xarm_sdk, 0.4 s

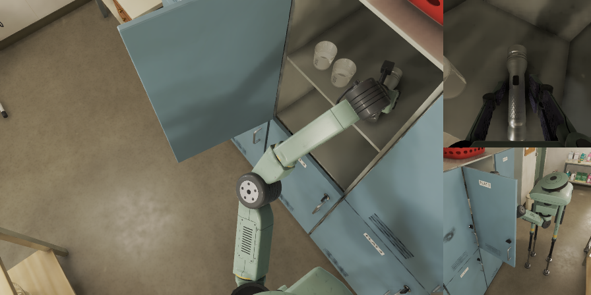R 442 -595 391, 12 -65 -75, -90 -38 18, 45. Camera 247 15 1279, 34 -19 -92, -59 -81 -5
arm.set_servo_cartesian([442.1, -594.8, 391.0, 166.2, -39.1, -58.2])
arm.set_gripper_position(316)

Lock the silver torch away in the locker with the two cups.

arm.set_servo_cartesian([459.8, -543.4, 435.9, 171.7, -50.2, -70.2])
